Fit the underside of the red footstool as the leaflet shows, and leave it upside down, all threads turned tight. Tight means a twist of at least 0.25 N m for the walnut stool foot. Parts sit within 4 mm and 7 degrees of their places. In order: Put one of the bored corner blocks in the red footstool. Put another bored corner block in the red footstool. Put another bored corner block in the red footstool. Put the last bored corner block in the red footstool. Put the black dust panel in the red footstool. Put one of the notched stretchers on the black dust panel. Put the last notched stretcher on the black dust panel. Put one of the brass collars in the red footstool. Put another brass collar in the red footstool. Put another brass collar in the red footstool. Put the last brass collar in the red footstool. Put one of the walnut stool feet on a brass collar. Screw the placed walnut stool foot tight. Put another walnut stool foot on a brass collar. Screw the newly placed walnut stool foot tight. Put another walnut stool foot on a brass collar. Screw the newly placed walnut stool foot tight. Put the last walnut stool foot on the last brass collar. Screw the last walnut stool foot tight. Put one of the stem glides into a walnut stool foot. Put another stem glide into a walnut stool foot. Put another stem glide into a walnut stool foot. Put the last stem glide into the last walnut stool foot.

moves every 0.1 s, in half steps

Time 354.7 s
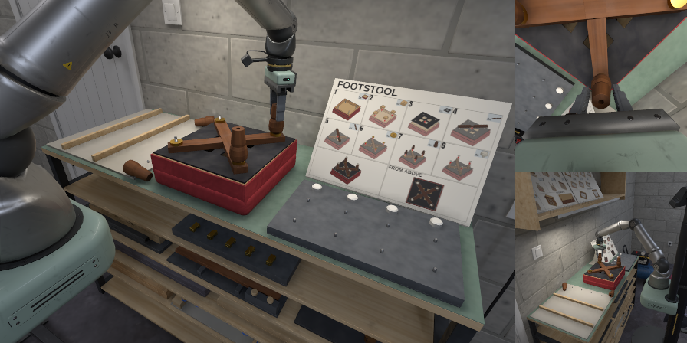C530 R510569451500600500472500596043e462478381

R500500500500500500460
R500500500500500500460
hold
R500500500500508500500
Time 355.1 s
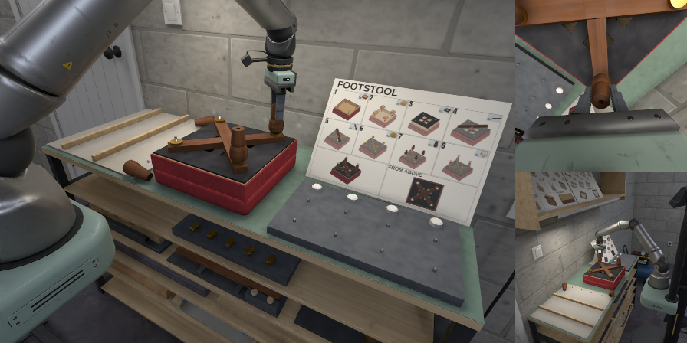C530 R510569451500600500472500596033e462478381

R500500500500532500500
R500500500500558500500
R500500500500582500500
R500500500500598500500
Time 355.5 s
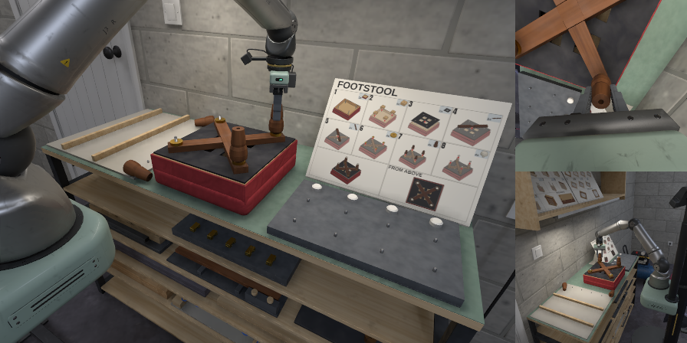C530 R510569451500600500514500599033e460477383

R500500500500602500500
R500500500500602500500
R500500500500602500500
R500500500500604500500
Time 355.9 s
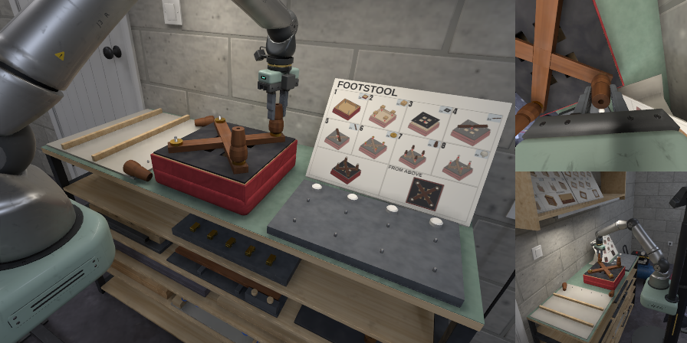C530 R510569451500600500581500559033e456476387

R500500500498604499500
R500500500498602499500
R501500498500602500500
R498500499500604500500
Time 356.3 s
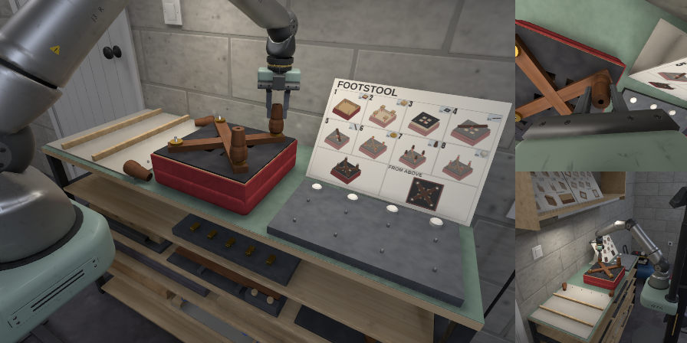C530 R510569451500600500599500483033e451476391

R498500499498604499500
R498500499498602499500
R498500499498602499500
R498500499498602499500
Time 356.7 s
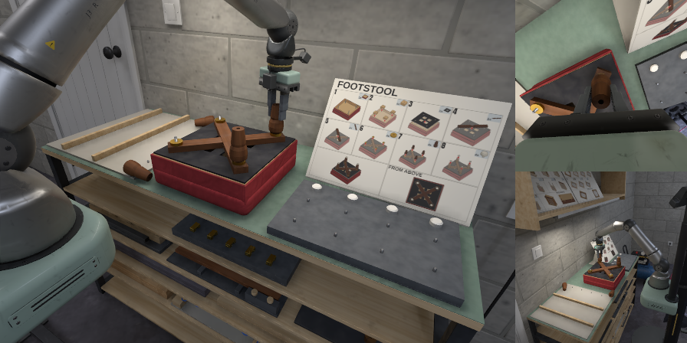C530 R510569451500600500556500417033e447476396

R498500499498602499500
R498500499498604499500
R498500499498602499500
R498500499498602499500
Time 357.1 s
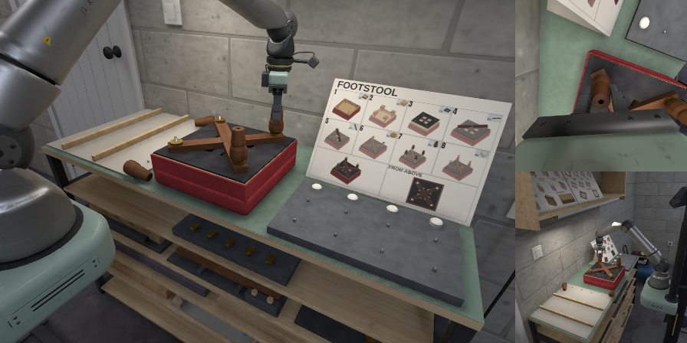C530 R510569451500600500490500401033e443477400

R498500499499604502500
R498500499499602502500
R498500499498602499500
R498500499497602501500
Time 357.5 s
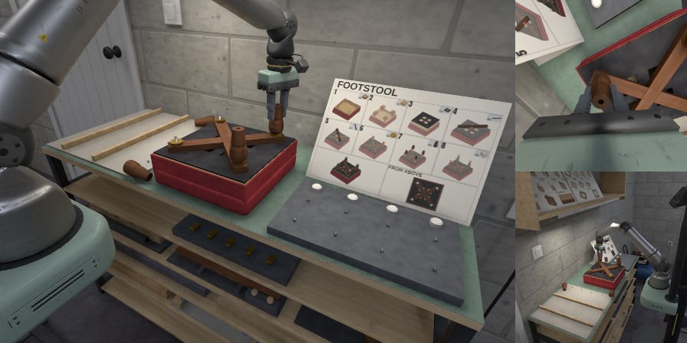C530 R510569450500600500416500446033e439479404

R500500500499604502500
R500500500500600500500
R500500500500580500500
R500500500500558500500
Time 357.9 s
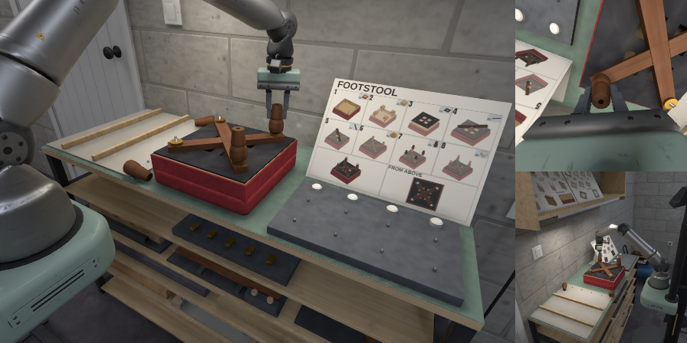C530 R510569450500600500401500515033e435481409

R500498500500530500500
R500498500500510500500
hold
hold
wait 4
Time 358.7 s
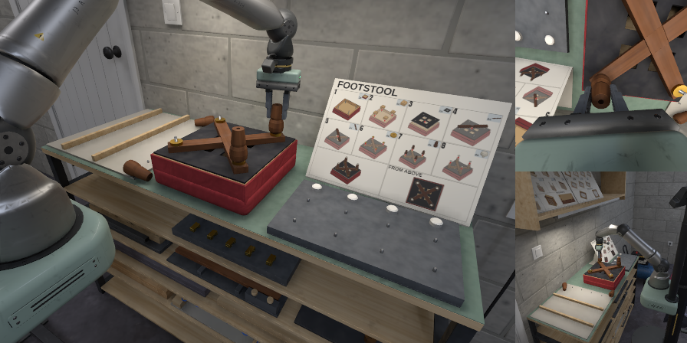C530 R510569450500600500404500529033e435481410

R500498500500500500510
hold
hold
hold
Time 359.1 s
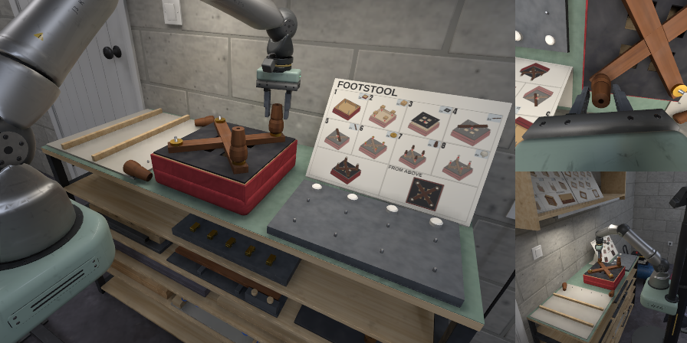C530 R510569451500600500404500529043e435481409

R500500500499490502500
R500500500499458502500
R500500500500428500500e507492490
R498500499500408500500
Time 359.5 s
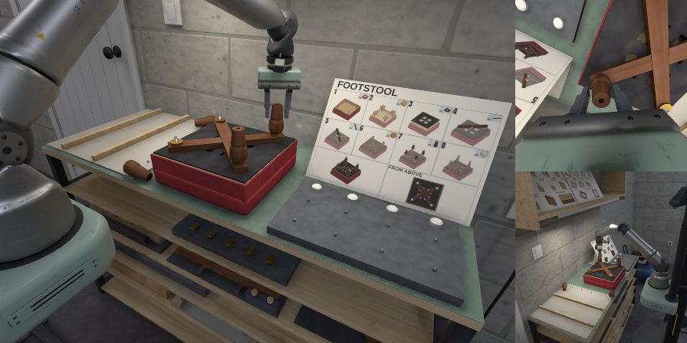C530 R510569451500600500401500489043e436481408

R500502500500400500500
R502500501500398500500
R500498500500398500500
R498500499500398500500
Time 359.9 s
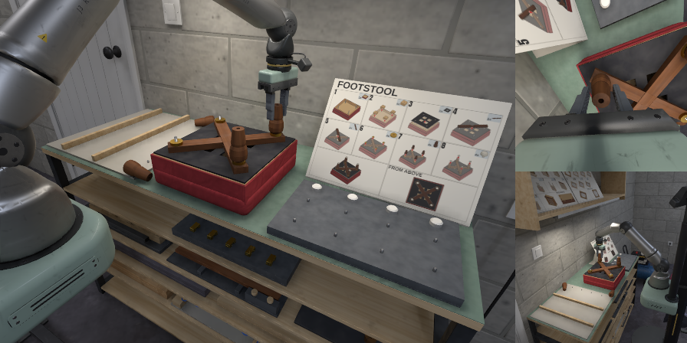C530 R510569451500600500438500422043e440478404

R500500500500396500500
R500500500499396502500
R500500500499398502500
R500500500502398501500
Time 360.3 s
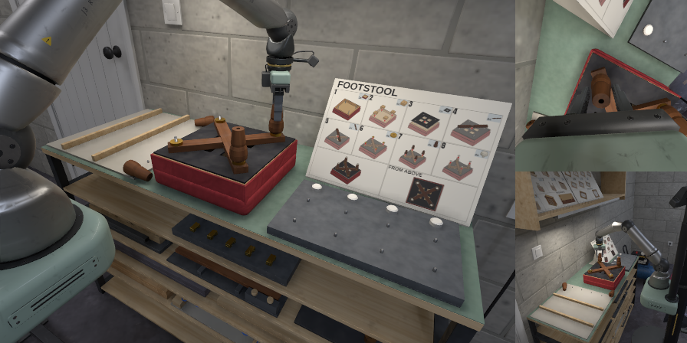C530 R510569451500600500513500401043e444477399

R500500500502398501500
R500500500500396500500
R500500500500396500500
R500500500500398500500
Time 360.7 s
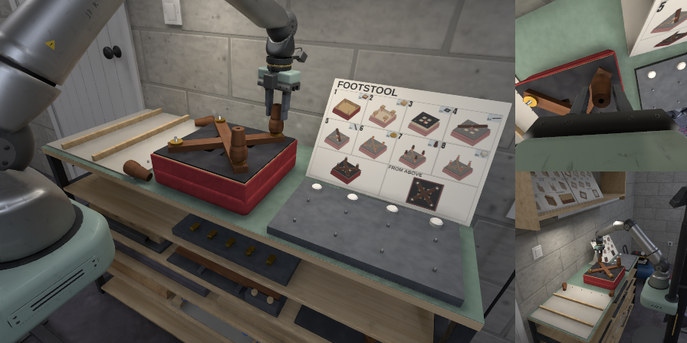C530 R510569450500600500580500440043e448476394

R500500500500398500500
R500500500500398500500
R500500500500398500500
R500500500500398500500
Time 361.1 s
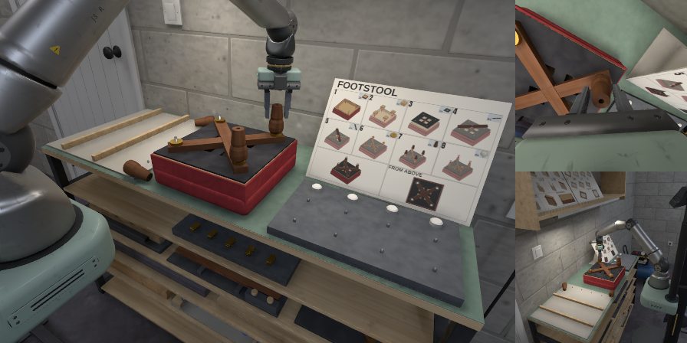C530 R510569451500600500600500506043e452476390

R500500500500396500500
R501500498500396500500
R500500500500398500500
R500500500500398500500
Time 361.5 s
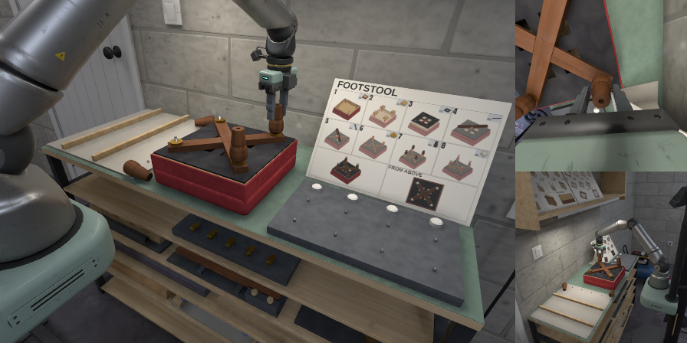C530 R510569451500600500557500582043e457476386

R500500500500398500500
R500500500500398500500
R500500500500402500500
R500502500500428500500
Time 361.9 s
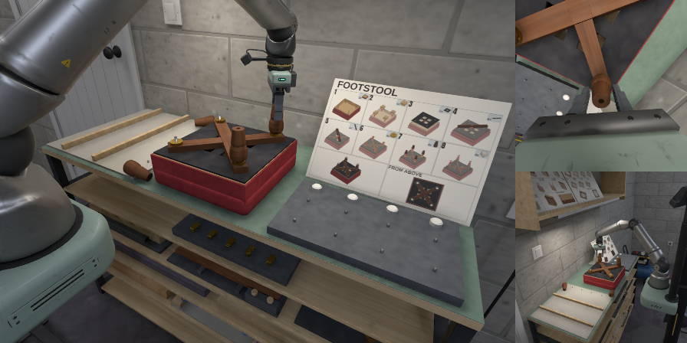C530 R510569450500600500486500599043e461478382

R500502500500456500500
R500502500500480500500
R500500500
R500500500500500500500
hold
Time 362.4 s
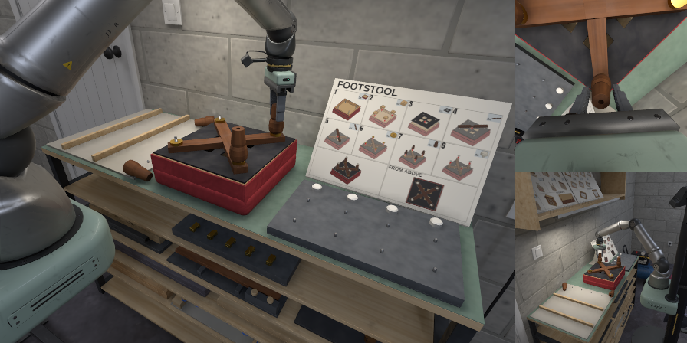C530 R510569451500600500473500596043e462478381

R500500500500500500460
R500500500500500500460
R500500500500500500460
hold
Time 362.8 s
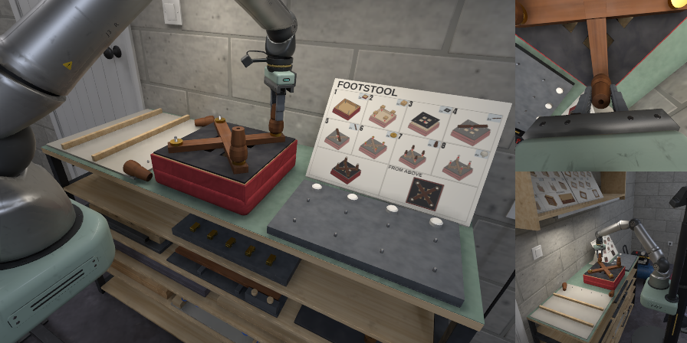C530 R510569451500600500472500596033e462478381

R500500500500508500500
R500500500500532500500
R500500500500560500500
R500500500500582500500
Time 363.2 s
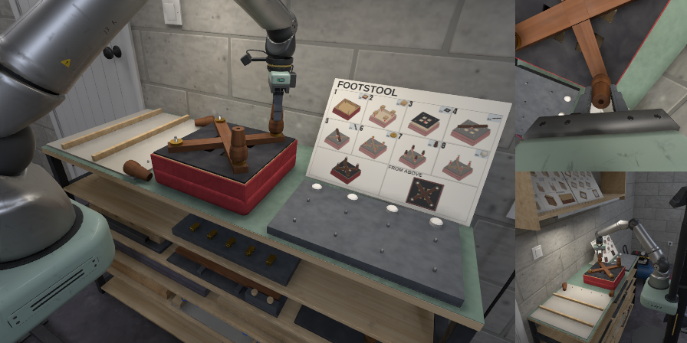C530 R510569451500600500505500600033e461478382

R500500500500596500500
R500500500500602500500
R500500500500602500500
R500500500500604500500
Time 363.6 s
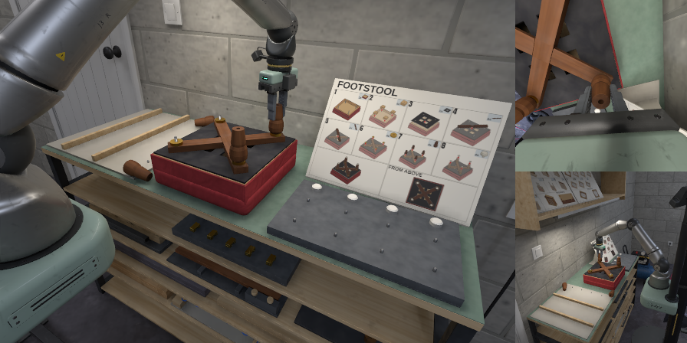C530 R510569451500600500574500567033e457477386

R500500500500604500500
R501500498498602499500
R501500498498602499500
R501500498498604499500
